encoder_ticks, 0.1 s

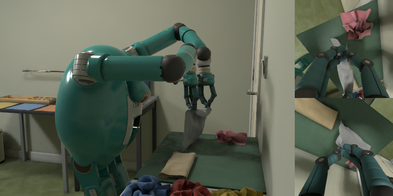R joints 93 29 -63 104 86 -100 -29, 382 28 1019, 11 -1 -99, -52 85 -7, 0, tips 0 -4 146, 12 6 147, -12 3 146. L joints 118 67 -110 115 -77 63 40, 429 191 1002, 12 -1 -99, 90 -41 11, 0, tips 0 6 146, 12 -5 147, -12 2 145. Torso joints 488. Base. Camera 572 -1354 1299, -27 95 -17, 96 27 -1
3108,2374,1329,3228,3022,909,1720,0,0,-4,146,12,6,147,-12,3,146,3388,2812,802,3359,1169,2767,2506,0,0,6,146,12,-5,147,-12,2,145,488,0,0,2048

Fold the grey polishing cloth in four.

3121,2379,1334,3214,3023,905,1654,0,0,9,139,12,-5,141,-12,-5,141,3403,2828,805,3363,1175,2775,2556,0,0,-7,139,12,8,142,-12,7,142,488,0,0,2048
